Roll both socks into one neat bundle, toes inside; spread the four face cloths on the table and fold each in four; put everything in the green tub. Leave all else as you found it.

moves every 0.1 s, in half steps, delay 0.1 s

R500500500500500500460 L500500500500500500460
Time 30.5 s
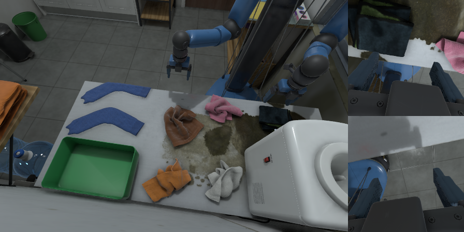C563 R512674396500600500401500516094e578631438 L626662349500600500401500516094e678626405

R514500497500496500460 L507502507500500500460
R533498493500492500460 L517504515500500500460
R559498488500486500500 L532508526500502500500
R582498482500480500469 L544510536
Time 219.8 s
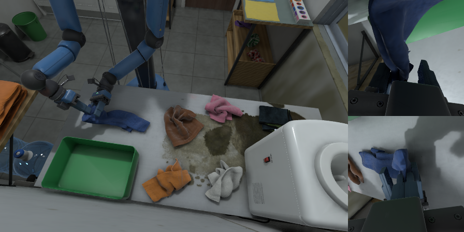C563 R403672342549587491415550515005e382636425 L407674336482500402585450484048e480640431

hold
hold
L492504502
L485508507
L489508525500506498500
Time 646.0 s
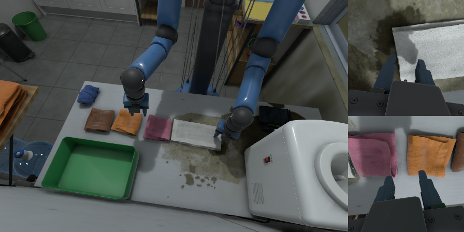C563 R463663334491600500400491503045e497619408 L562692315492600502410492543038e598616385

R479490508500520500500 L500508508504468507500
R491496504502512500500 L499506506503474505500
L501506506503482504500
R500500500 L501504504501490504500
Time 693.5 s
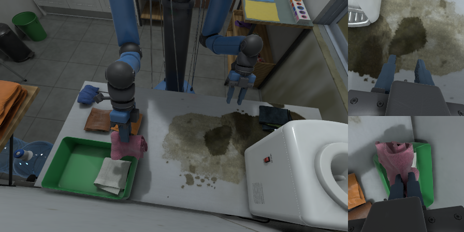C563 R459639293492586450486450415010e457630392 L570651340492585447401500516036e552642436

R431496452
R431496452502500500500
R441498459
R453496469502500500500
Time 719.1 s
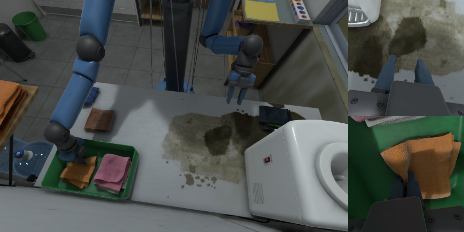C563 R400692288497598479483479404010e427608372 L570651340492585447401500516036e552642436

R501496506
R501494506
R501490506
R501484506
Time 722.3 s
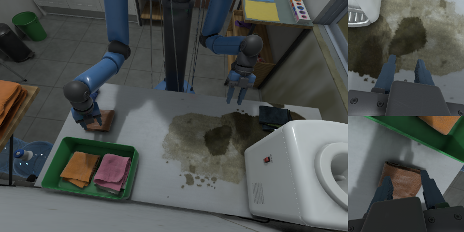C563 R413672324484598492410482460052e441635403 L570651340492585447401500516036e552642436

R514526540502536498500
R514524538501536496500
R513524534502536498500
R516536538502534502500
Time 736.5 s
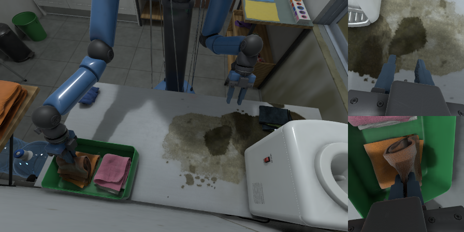C563 R399673285495593465485464408010e429619381 L570651340492585447401500516036e552642436

hold
hold
hold
hold
R501508506504500499500
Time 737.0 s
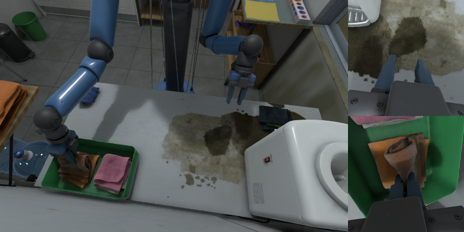C563 R399674286494594466485466407010e429619381 L570651340492585447401500516036e552642436

R502518510508500498500
R503528516512500498500
R504534520514500497500
R504538522516500497500
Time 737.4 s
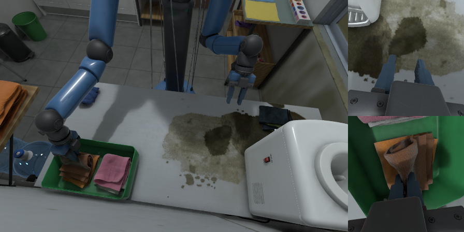C563 R400679288496596472484472405010e429618380 L570651340492585447401500516036e552642436

R504536520516498497500
R503530514514498497500
R502522510510500500500
R501510506
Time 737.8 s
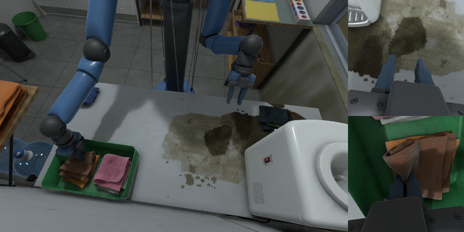C563 R400686292498598482485482403010e428615377 L570651340492585447401500516036e552642436

R501504504500500500500
hold
hold
hold
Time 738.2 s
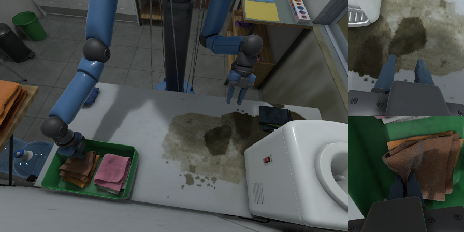C563 R400687292497598482485482403010e428615377 L570651340492585447401500516036e552642436

R500500500502500500530
hold
hold
hold
hold
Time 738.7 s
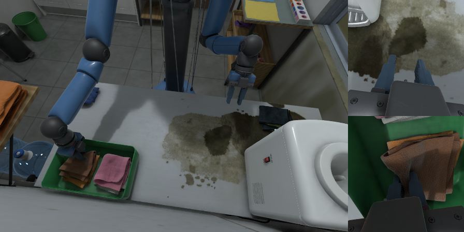C563 R400687292498599483484483403022e428614377 L570651340492585447401500516036e552642436

hold
R500498500
hold
R500496502
R500494502
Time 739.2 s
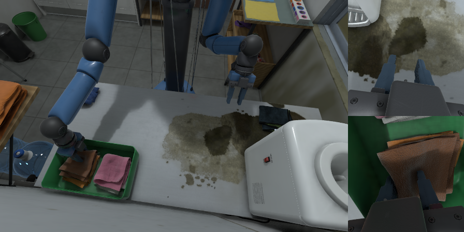C563 R400687292498599483485483403040e428614377 L570651340492585447401500516036e552642436

R500490502
R501484504
R501476506
R499462506
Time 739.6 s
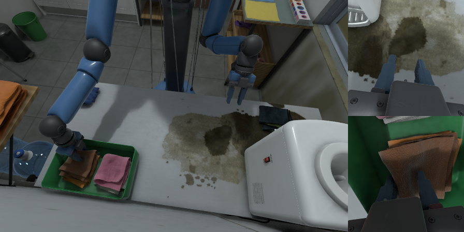C563 R401684293498599483485483403040e429616378 L570651340492585447401500516036e552642436

R499448506
R502436508498500500500
R502430508496500501500
R501454506
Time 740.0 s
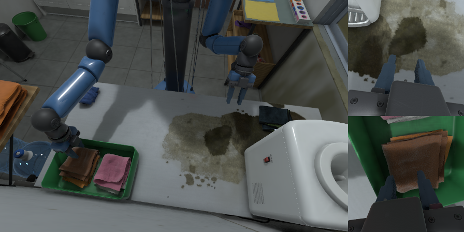C563 R401672294497598482485482403040e429619381 L570651340492585447401500516036e552642436

hold
R500500500
hold
R500500502500502500540
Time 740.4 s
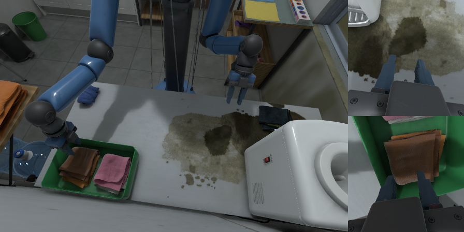C563 R401668295497598481485481403040e429619381 L570651340492585447401500516036e552642436

R499496515498508498540
R498492531498516498540
R496490552496526499540
R497488566494534499540
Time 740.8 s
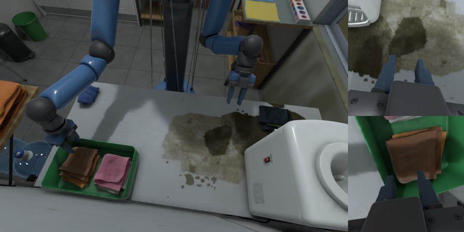C563 R401667298497598480478480404040e430622384 L570651340492585447401500516036e552642436

R493490577494538499540
R489492580495538497528
R490498571497536495500
R489502557496536493500
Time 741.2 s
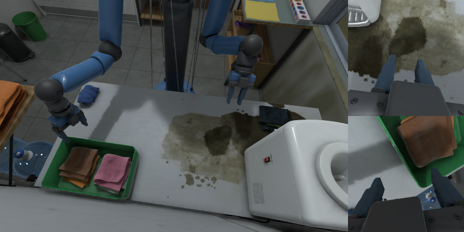C563 R399665314492597477453476415093e433632398 L570651340492585447401500516036e552642436

R486506554496536491500
R486506554496536489500
R485506558496536489500
R485508560496536491500
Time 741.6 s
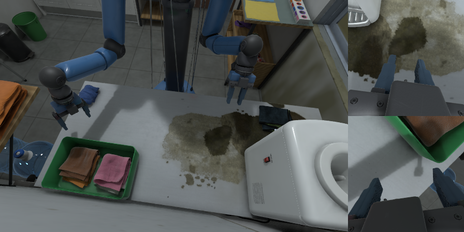C563 R397666327492597476430477432093e435636408 L570651340492585447401500516036e552642436

R483508560496536491500
R483508558496536491500
R485508558496536491500
R485510558496536491500
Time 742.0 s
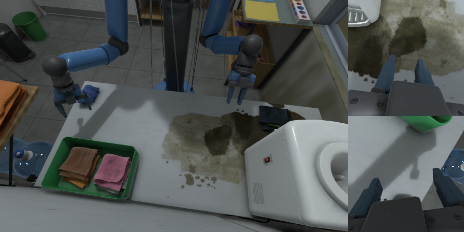C563 R393668341493596474411482458093e438641420 L570651340492585447401500516036e552642436

R485510560496536491500
R484512562496534491500
R483518577498534488500
R481526589498536488500
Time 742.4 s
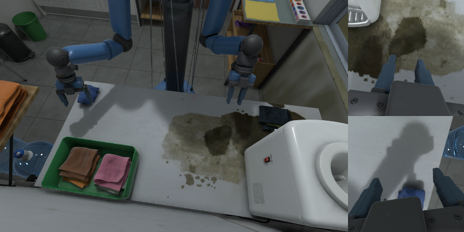C563 R390670353493596473403487481093e440642427 L570651340492585447401500516036e552642436

R482530593498536488500
R483528589498534488500
R486522572498526490500
R490516551498520492500
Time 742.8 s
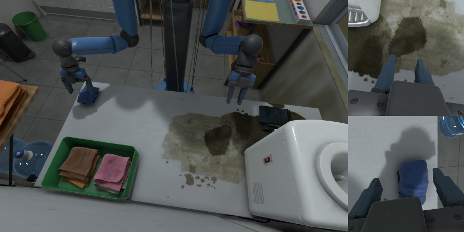C563 R386676373495596473400497507093e448643438 L570651340492585447401500516036e552642436

R495510525
R500504508
hold
hold
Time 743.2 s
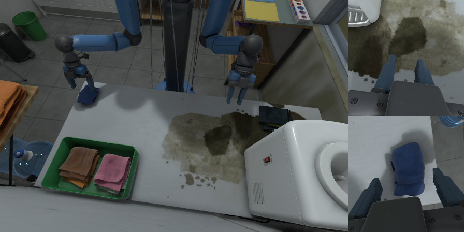C563 R385678380496596472401500516093e451644440 L570651340492585447401500516036e552642436

R497510496
R495524493
R494540491
R496550489
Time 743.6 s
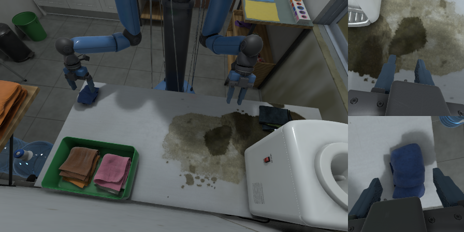C563 R384682379496596472401500516093e450644440 L570651340492585447401500516036e552642436

R498556492
R499554496
R500544498
R500530500
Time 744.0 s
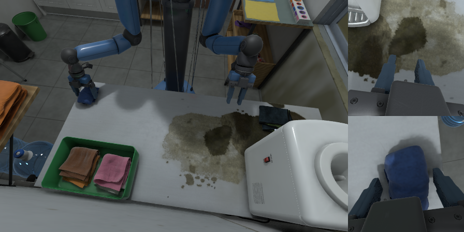C563 R383694377496596473401500516093e451644440 L570651340492585447401500516036e552642436

R500516500
hold
hold
hold
hold
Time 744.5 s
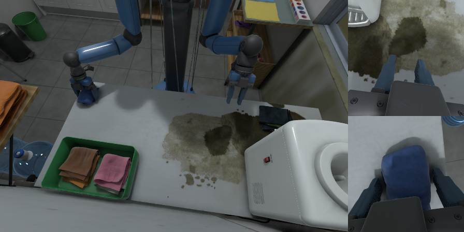C563 R383697377496596472401500516093e451644440 L570651340492585447401500516036e552642436

R500500500500500500496
hold
hold
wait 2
R500498500500500500496
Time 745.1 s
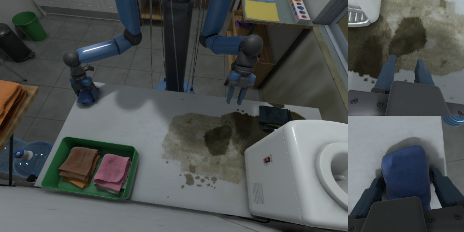C563 R383697377496596472401500516089e451644440 L570651340492585447401500516036e552642436

hold
R500500500500500500496
hold
R500500502500500500496
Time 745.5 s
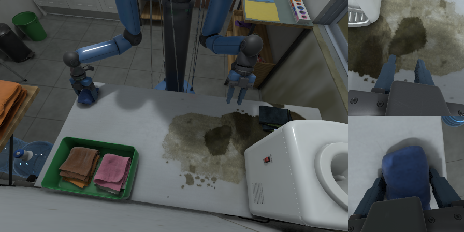C563 R383697377496596472401500516081e451644440 L570651340492585447401500516036e552642436

hold
R500500500500500500496
hold
R500498500500500500496
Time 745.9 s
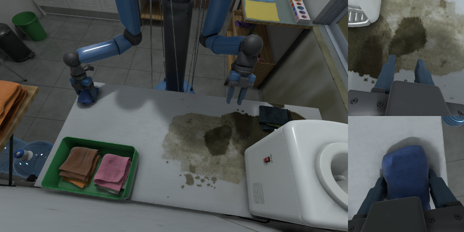C563 R383697377496596472401500516073e451644440 L570651340492585447401500516036e552642436

hold
R500500500500500500496
hold
R500500500500500500496
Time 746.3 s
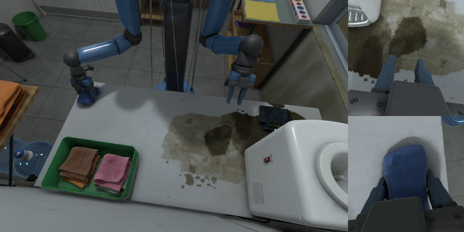C563 R383697377496596472401500516065e451644440 L570651340492585447401500516036e552642436

hold
R500500500500500500496
hold
R500500500500500500496
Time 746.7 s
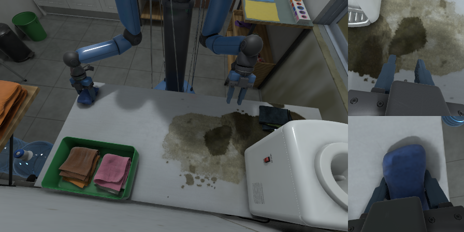C563 R383697377496596472401500516058e451644440 L570651340492585447401500516036e552642436

hold
R500500500500500500496
hold
R500500500500500500496
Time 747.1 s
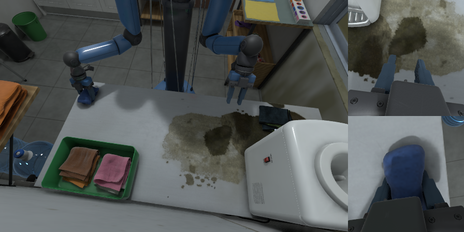C563 R383697377496596472401500516050e451644440 L570651340492585447401500516036e552642436

hold
R500500500500500500496
hold
R500500500500500500496
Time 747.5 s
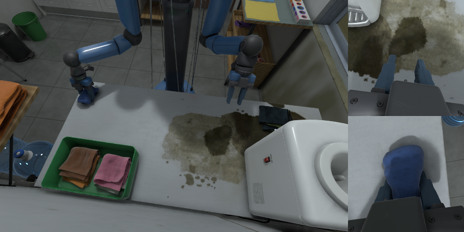C563 R383697377496596472401500516043e451644440 L570651340492585447401500516036e552642436

hold
R500500500500500500496
hold
R500500500500500500496
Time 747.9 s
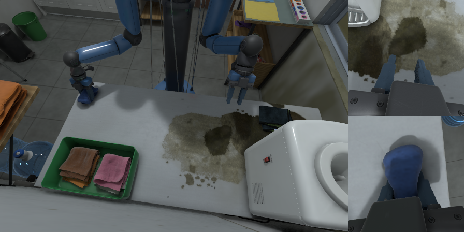C563 R383697377496596472401500516036e451644440 L570651340492585447401500516036e552642436

hold
R500500500500500500496
hold
R500500500500500500496
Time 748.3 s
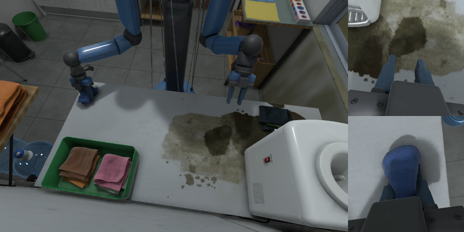C563 R383697377496596472401500516031e451644440 L570651340492585447401500516036e552642436

hold
R500502500500500500496
hold
hold
R500500500
R500500500500500500496
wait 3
R500486500
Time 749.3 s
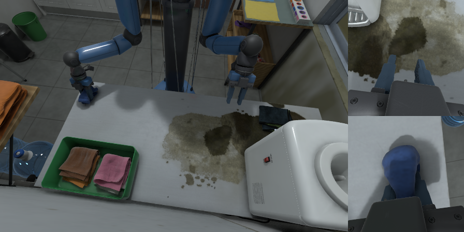C563 R383697377495596472401500516027e451644440 L570651340492585447401500516036e552642436

R500470500
R500450498500500500496
R501436494
R506432489
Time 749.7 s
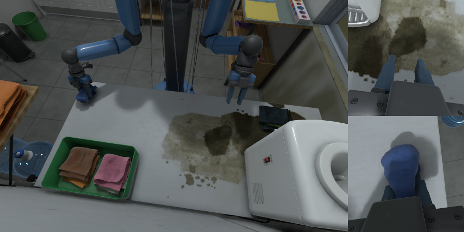C563 R383691377495596472401500516027e451644440 L570651340492585447401500516036e552642436

R511434484498500500500
R514436479496500501500
R518438476496500499500
R524446469496500499500
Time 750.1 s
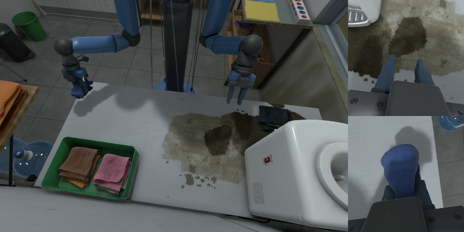C563 R386676374495596471401499516026e449644438 L570651340492585447401500516036e552642436

R531454459496500499500
R534460455495498497500
R535466452493498495500
R539470449493498495500
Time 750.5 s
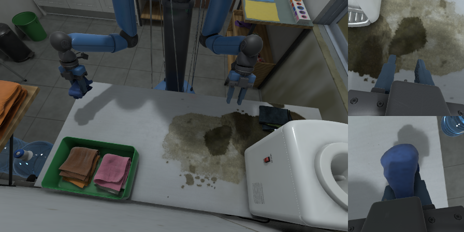C563 R393664364496594467401501516026e445643434 L570651340492585447401500516036e552642436

R539470449493498495500
R539470449493498497500
R539470449493498497500
R539470449493498495500
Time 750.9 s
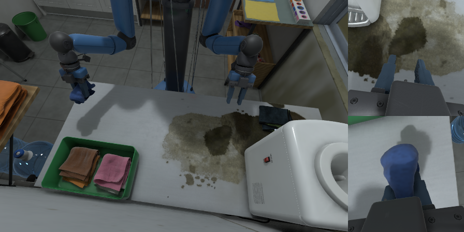C563 R401658353499593463401504515026e443643430 L570651340492585447401500516036e552642436

R537472452493498495500
R531478459495498497500
R521484471
R511490486498500498500
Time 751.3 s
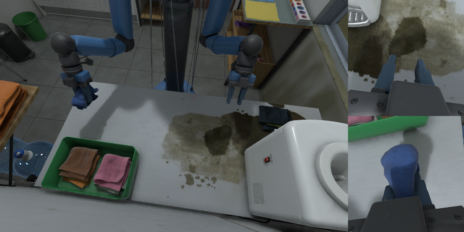C563 R409653343502591459401508513026e442642425 L570651340492585447401500516036e552642436

hold
hold
hold
hold
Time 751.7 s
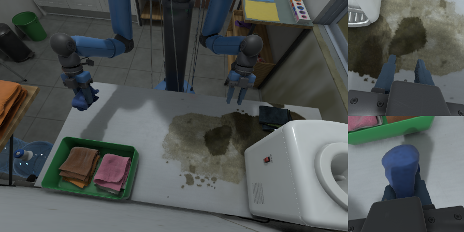C563 R409652342502591458401508513026e442642425 L570651340492585447401500516036e552642436

hold
hold
R509498486500498500500
R518496468500498498500
R528494447502498498500
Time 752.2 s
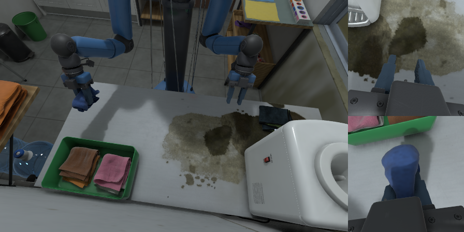C563 R411652340502591458401508513026e442642424 L570651340492585447401500516036e552642436

R536492436501498496500
R541492431501498496500
R541492429501498496500
R541492431501498496500
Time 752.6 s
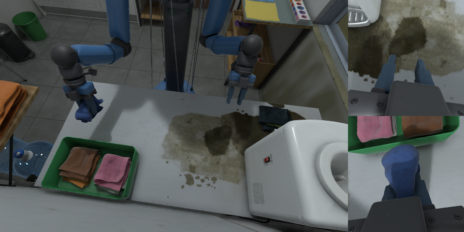C563 R419650326505591460401511512026e440639414 L570651340492585447401500516036e552642436

R541490431
R539492429499500496500
R539496429501498494500
R539500429503498493500
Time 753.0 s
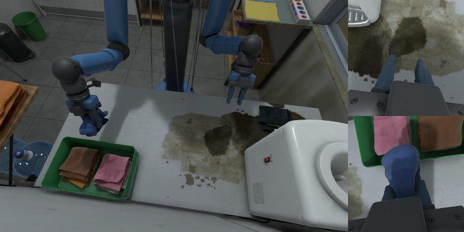C563 R428649308509592461402514511026e440633399 L570651340492585447401500516036e552642436

R539502429503498495500
R539506429503498495500
R537508431505498495500
R535510432505498493500
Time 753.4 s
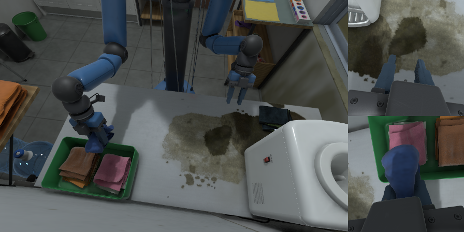C563 R436650294512592464402517510026e441628389 L570651340492585447401500516036e552642436

R535512430503498493500
R533522432503498493500
R529534439503498495500
R520554457503498495506
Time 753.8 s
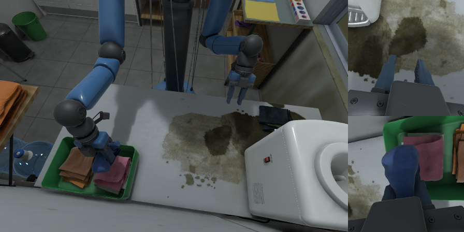C563 R443654279517593468403521509026e442618377 L570651340492585447401500516036e552642436

R509568476501500494500
R502562487
R498544492500500498500
R499522496
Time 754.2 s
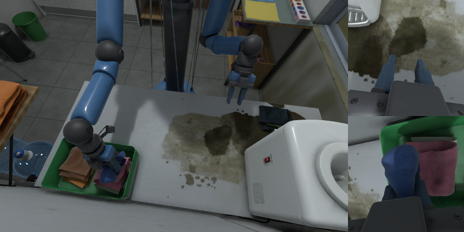C563 R446667273520593469403524509025e443612372 L570651340492585447401500516036e552642436

R500506500
hold
hold
hold
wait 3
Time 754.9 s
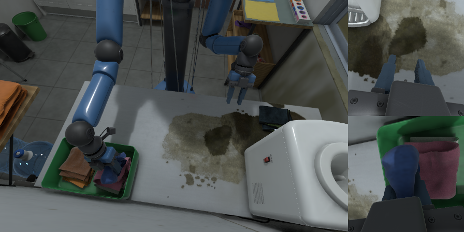C563 R446669273521593469403524509025e443611371 L570651340492585447401500516036e552642436

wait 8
R498508500
R496518501
R494526501
R492532502
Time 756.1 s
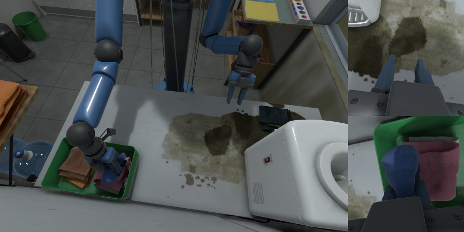C563 R445673273521593469403524509025e442611371 L570651340492585447401500516036e552642436

R486536503
R480534504
R476532505
R476530505
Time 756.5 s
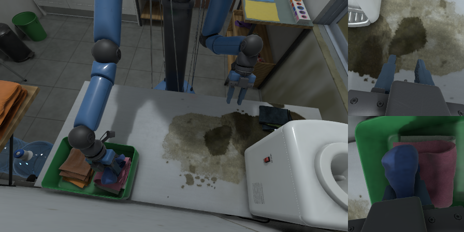C563 R442680274521593469403525509025e441610370 L570651340492585447401500516036e552642436

R473526505500500502500
R468522504501500504500
R474518503501502504500
R482514503
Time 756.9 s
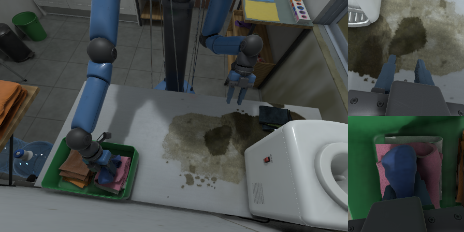C563 R436685275519593469403523509025e438608368 L570651340492585447401500516036e552642436

R490506502500500502500
hold
R498500502
hold
